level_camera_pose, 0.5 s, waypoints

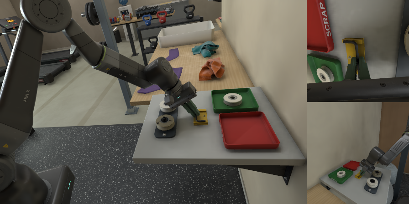R 82 446 593, 49 87 -8, -86 50 14, 6. Camera 467, -10 52 85, 98 19 0
R520611398549587492414550514006

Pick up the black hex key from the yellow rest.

R521609398549587491415550516000
